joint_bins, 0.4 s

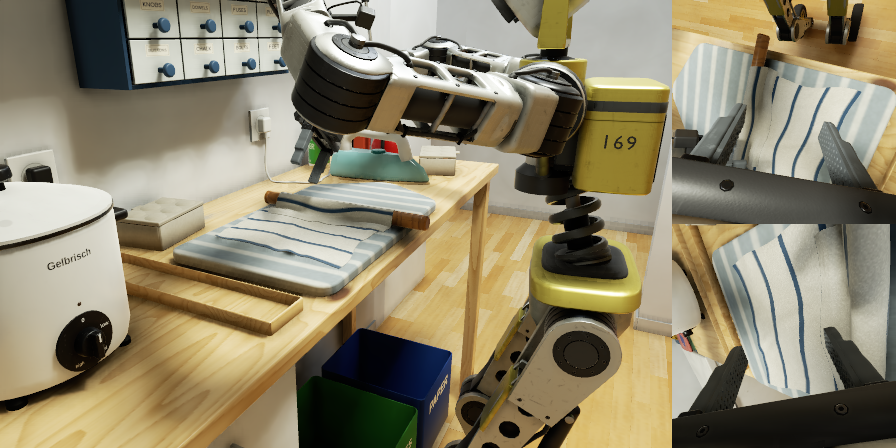R joints 103 32 -106 96 -64 42 60, 489 6 128, 13 64 -76, -9 -75 -65, 74. L joints 104 52 -73 106 129 -100 57, 351 157 270, -19 -37 -91, 11 91 -39, 70. Torso joints 427. Base. Camera 32 974 380, 35 -87 -33, -93 -37 -1

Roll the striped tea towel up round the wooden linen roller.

92 156 150 155 140 85 99 214 135 126 134 111 139 111 125 163 128 128 128 128
